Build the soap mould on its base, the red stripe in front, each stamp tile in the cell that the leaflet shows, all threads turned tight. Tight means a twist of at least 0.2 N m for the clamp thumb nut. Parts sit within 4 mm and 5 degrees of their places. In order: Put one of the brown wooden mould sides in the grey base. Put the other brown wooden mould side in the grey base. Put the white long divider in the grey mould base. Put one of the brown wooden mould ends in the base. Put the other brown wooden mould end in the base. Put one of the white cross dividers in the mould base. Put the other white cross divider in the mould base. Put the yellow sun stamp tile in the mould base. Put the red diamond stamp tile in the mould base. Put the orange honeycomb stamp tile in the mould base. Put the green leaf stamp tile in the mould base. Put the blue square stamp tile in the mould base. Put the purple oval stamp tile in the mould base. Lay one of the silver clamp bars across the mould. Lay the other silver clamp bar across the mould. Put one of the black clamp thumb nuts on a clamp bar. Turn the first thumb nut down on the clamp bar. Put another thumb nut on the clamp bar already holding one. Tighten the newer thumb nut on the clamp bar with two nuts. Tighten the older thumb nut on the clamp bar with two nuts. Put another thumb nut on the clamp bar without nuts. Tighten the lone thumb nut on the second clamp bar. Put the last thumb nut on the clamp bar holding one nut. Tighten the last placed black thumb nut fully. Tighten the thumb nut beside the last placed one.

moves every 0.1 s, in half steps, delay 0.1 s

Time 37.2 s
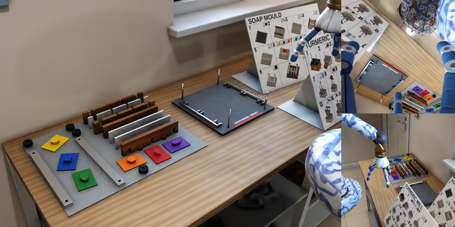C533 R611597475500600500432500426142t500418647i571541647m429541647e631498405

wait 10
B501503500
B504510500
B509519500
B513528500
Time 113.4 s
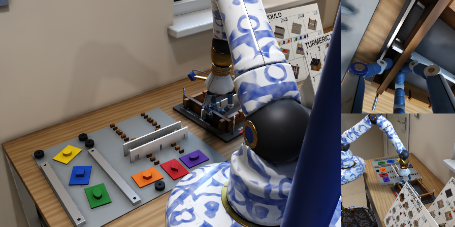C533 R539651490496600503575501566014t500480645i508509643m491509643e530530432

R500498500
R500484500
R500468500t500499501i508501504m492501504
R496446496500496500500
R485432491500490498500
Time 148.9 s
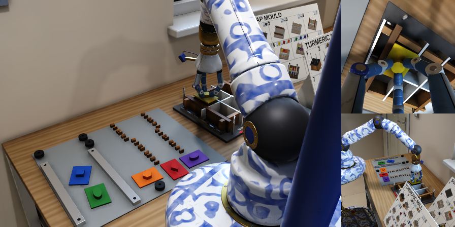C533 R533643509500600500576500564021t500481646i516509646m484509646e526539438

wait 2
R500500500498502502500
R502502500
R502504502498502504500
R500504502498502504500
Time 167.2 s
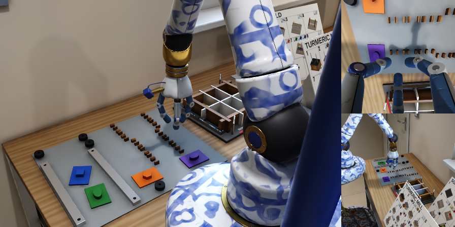C533 R504637453499600499488501599029t500477647i519511646m481511646e522511407

R443530407500458500500
R445536411500460500500
R450540421500464500500
R457538432500470500500
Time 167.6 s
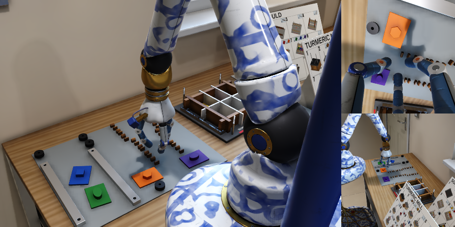C533 R493643436500600499462501592029t500477647i519511646m481511646e517510401

R469528451500478500500
R481518468500486502500
R490510485
hold
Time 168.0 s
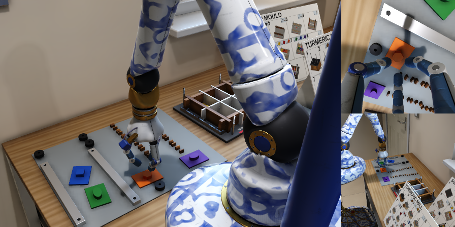C533 R486649425500600500446500584029t500477647i519511646m481511646e510513400

hold
hold
hold
R502510500
R502520500
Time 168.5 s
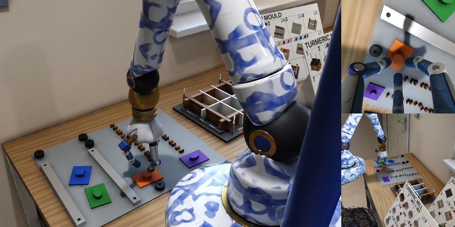C533 R486650424500600500446500584029t500477647i519511646m481511646e510513400

R502526500
R502526500
R500526500
R500524498
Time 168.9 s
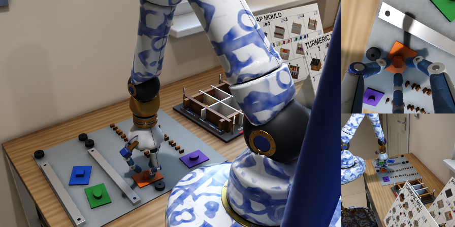C533 R486655424500600500446500584029t500477647i519511646m481511646e507516403

R500516500
R500508500
hold
hold
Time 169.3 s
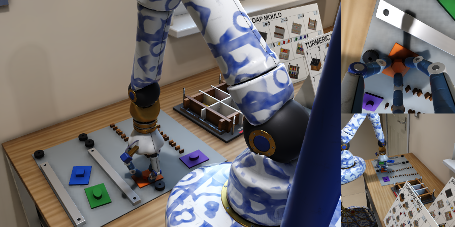C533 R486658424500600500446500584029t500477647i519511646m481511646e505519405

Rt500503500i498499500m502499500
Rt500505500i496498500m504498500
Rt500505500
Rt500505500i496498500m504498500
Rt500501500i499500500m501499500
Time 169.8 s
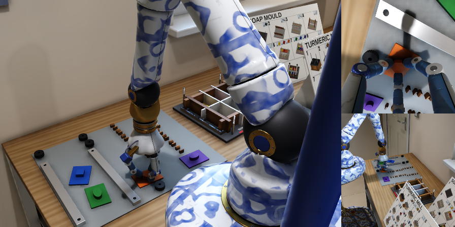C533 R486658424500600500446500584022t500482647i517510647m483510647e505519405

Rt500504498i495497498m505497498
Rt500507496i491495495m509494495
Rt500509496i489493494m511493494
hold
hold
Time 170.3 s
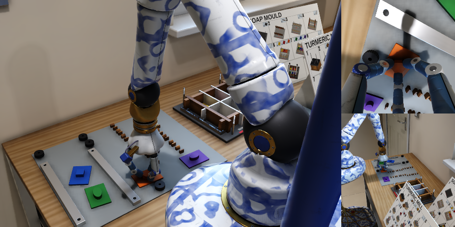C533 R486658424500600500446500584019t500483646i515509646m484509646e505519405

R500486500t500508496
R500468500
R502444500
R504430504500502498500
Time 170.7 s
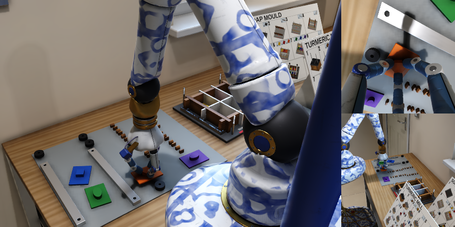C533 R486654424500600500446500584019t500483646i516509646m484509646e507516403

R512422515500506498500
R519426530500512500500
R536442555500522500500
R550462575500530498500
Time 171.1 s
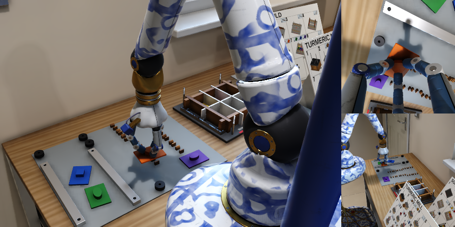C533 R489638429499600500452500588019t500483646i516509646m484509646e517508395

R557482587500534498500
R559494591500536500500
R561500590500536500500
R561500590500536500500
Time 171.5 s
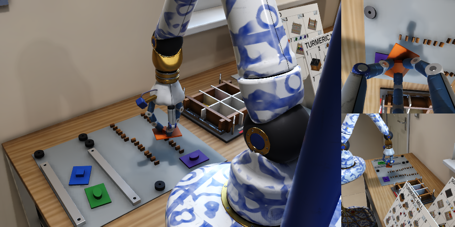C533 R500635444500600500472500596019t500483646i516509646m484509646e522508400

R561500590502536500500
R561500590502536498500
R561500590502536498500
R561500590502536500500
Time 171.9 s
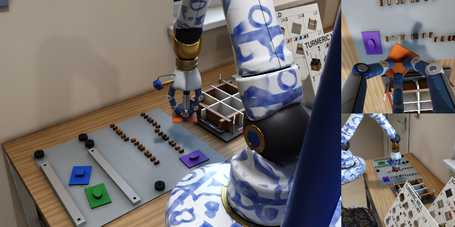C533 R514635466500600499501501600019t500483646i516509646m484509646e524512410

R561500590502536500500
R561500590502536500500
R561500590502536500500
R561500590502536500500
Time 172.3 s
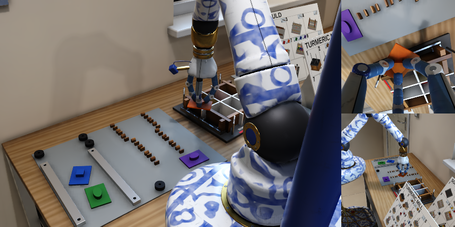C533 R527635485500600499527501596019t500483646i516509646m484509646e526519421

R561500590502536500500
R559500589502536500500
R559500589502536500500
R561500590502536500500
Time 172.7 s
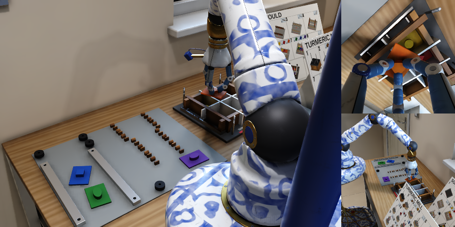C533 R540635504500600499552501586019t500483646i516509646m484509646e530530433

R559500591502534500500
R557504587502534500500
R547516572502528500500
R538530555502522502500
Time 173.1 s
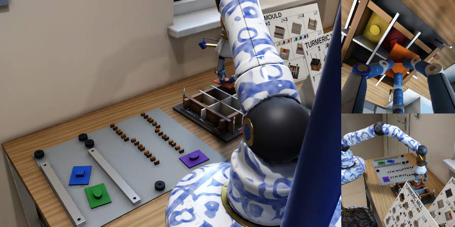C533 R552635522500600499571501570019t500483646i516509646m484509646e537547444

R521536532504512500500
R507534513
R500520504502500500500
R500506502
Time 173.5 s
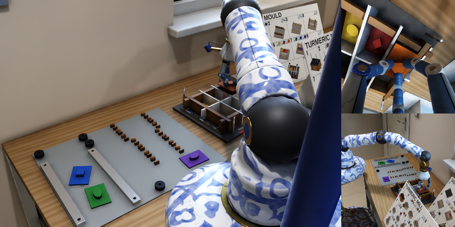C533 R556641527500600500576500565019t500483646i516509646m484509646e542559450

hold
hold
hold
R500500500m511495494
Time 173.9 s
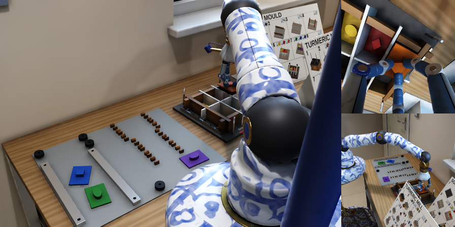C533 R556642528500600500576500565019t500483646i516509646m484509646e543560450

R500502500
R500504500498500502500
R500506500
R500508500498500502500
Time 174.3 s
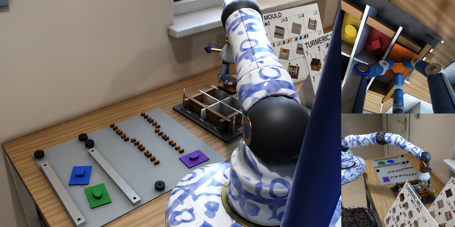C533 R556643528499600500576501565019t500483646i516509646m485509646e543561450

R500508500
R502510500
R502510500
R500510500
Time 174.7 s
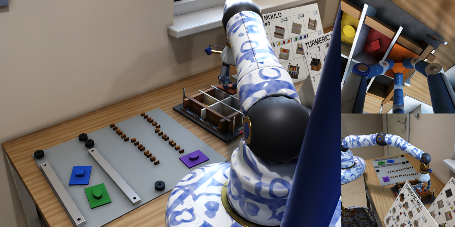C533 R556645528498600499576502565019t500483646i516509646m485509646e544563451

R500510500
R500510500t500507497i490495495m510494495
R500510500
R500510500
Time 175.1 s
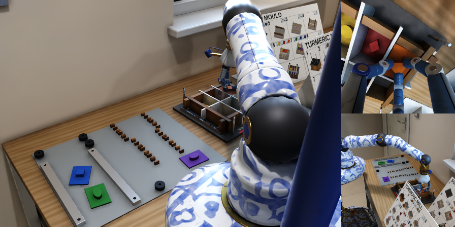C533 R556647528498600499576502565019t500483646i516509646m485509646e544564451

R500510500
R500508500
R500508500
R500508500
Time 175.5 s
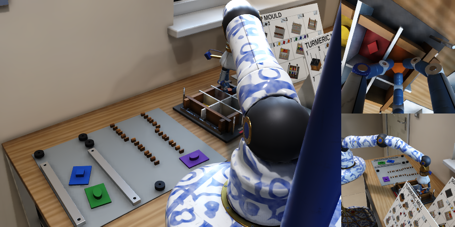C533 R556649528498600499576502565019t500483646i516509646m485509646e544565451

R500506500
hold
hold
Rt500506498i492496497m507495497
Rt500502499i497499499m503498499
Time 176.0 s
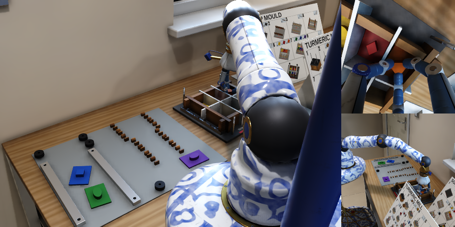C533 R556650528498600499576502565019t500483646i516509646m485509646e544566451

Rt500499500i501500500m499500500
Rt500498500i501500500m499500500
Rt500497500i502500499m499501499
Rt500496500i502500499m499501499
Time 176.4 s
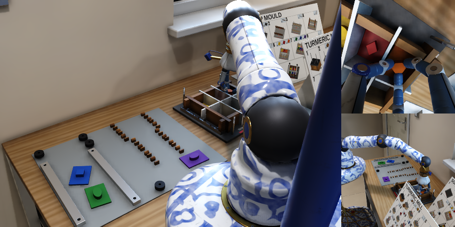C533 R556650528498600499576502565022t500483646i517511647m483510647e544566451

hold
R500500498t500496501i501501500
Rt500495502
Rt500494502
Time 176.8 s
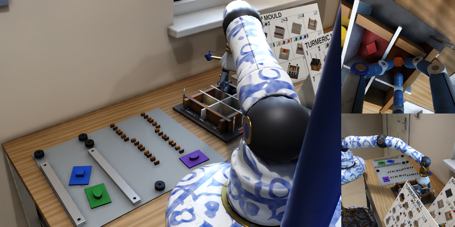C533 R557650528498600499576502565023t500482645i518511646m482511646e544566451

R498498500i500500501
R498496498t500493502
R498496498
R498496498t500493502
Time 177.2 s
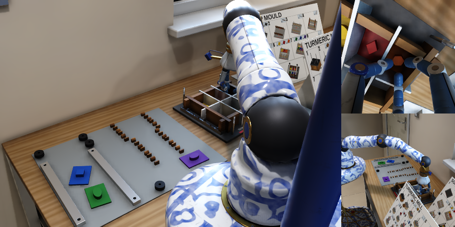C533 R557650528498600499576502565025t500481645i519511647m482511646e544566451

R498496500
R498496500t500494502
R498494498t500494502
R498482498t500495502
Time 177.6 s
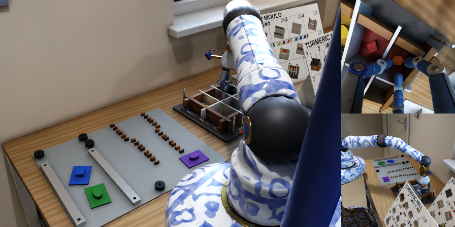C533 R557649528498600499576502565026t500479646i519511647m482511646e544565451

R496466498t500493502i501500499m499500500
R491446491t500494502
R482436478500502500500t500499500i502501500m498501500
R459450452500504500500t500503499m498501501
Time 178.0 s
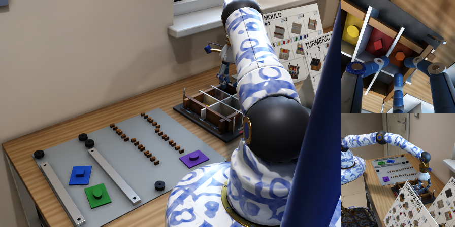C533 R555641527498600499576502565031t500473648i519511646m481511646e543560450

R439472428
R429488415498504498500
R429496413498506498500
R427500413498506498500
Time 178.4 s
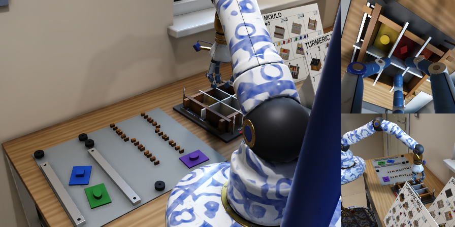C533 R543636512499600500578501562031t500476647i520512646m479512647e533541441

R427500411498506500500
R427498411498506500500
R427498413498506500500
R427500415498504498500
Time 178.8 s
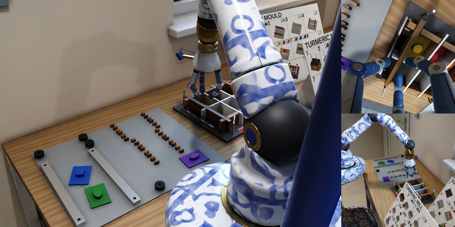C533 R528636493499600500581501559031t500476647i520512646m479512647e523528428

R427500413498504498500
R427500413498506500500
R429498413498506500500
R429498413498504500500
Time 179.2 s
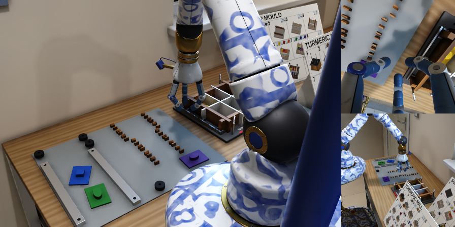C533 R512636475499600500583501555031t500476647i520512646m479512647e516520416

R427500413500504500500
R427500415500506500500
R429500415498506498500
R429500413498504498500
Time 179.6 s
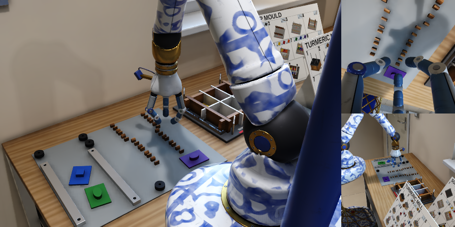C533 R497636457499600500585501552031t500476647i520512646m479512647e511514404

R427500413498504500500
R427502413498506500500
R429504415498506500500
R429512415500506500500
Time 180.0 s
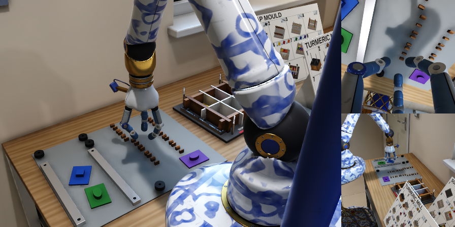C533 R482636438500600500587500549031t500476647i520512646m479512647e506512392

R429520415
R431530416500504500500
R434536420498504500500
R441538428498504500500
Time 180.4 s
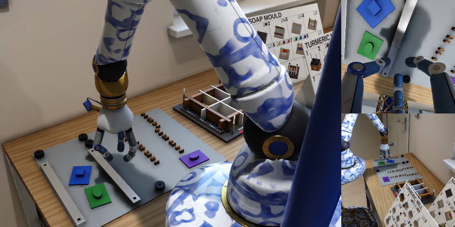C533 R467641421500600500589500546031t500476647i520512646m479512647e500514383

R448538437500504500500
R461530454500504502500
R473520469
R486510483
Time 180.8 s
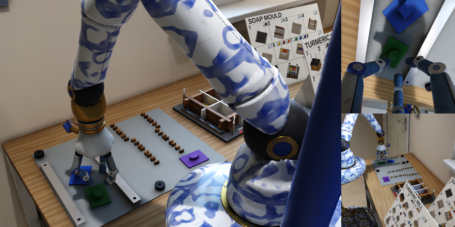C533 R458648410501600500590499544031t500476647i520512646m479512647e491519377

hold
hold
hold
hold
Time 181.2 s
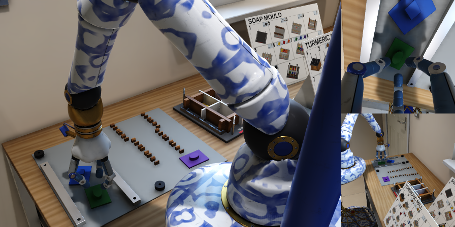C533 R456649407500600500590500544031t500476647i520512646m479512647e490520376

R500510502
R500522502
R498528502
R500526500
R500526500
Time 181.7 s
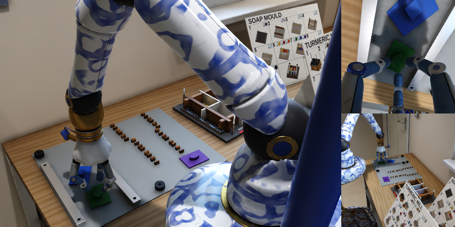C533 R456653408500600499590500544031t500476647i520512646m479512647e488522377

R500524500
R500516500
R500508500
hold
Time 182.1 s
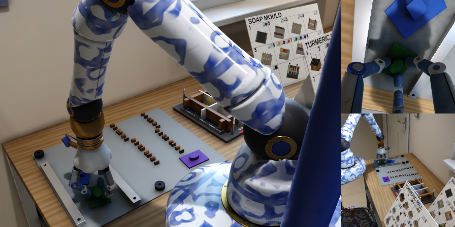C533 R456658408500600500590500544031t500476647i520512646m479512647e486525379

R500500500
Rt500503500i498499500m502498500
Rt500505500i496498500m504497500
Rt500505500m504497500
Rt500505500i496498500m505497500
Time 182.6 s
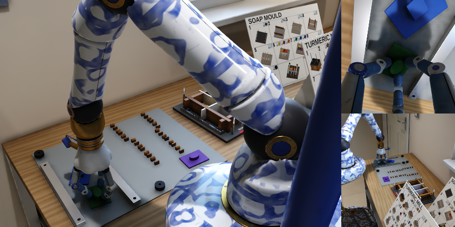C533 R456658408500600500590500544027t500478647i519511646m481511647e485525379

Rt500501499i500499500m501499499
Rt500504498i496497498m505497497
Rt500507497i492495496m509495495
Rt500510496i489494494m512493494
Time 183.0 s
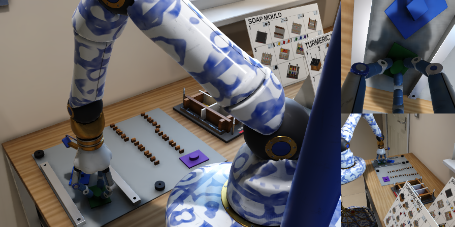C533 R456658408500600500590500544023t500480647i517510646m483510646e485525379

Ri490494495m511493495
Rm510493495
hold
hold
R500486500
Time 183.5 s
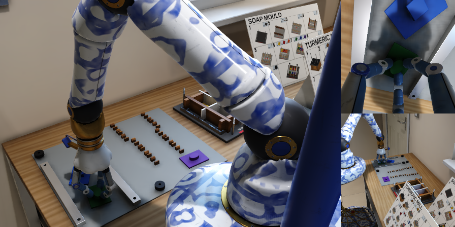C533 R456658408500600500590500544021t500481647i516510646m484510646e485525379

R500468500
R502446500
R504430504
R513422513
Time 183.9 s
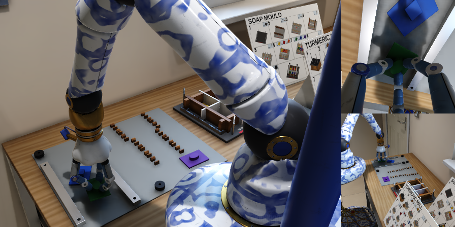C533 R456652408500600500590501544021t500481647i516510646m484510646e489521377

R527424525
R547442544500496500500
R564462562500494498500
R574482573500494498500
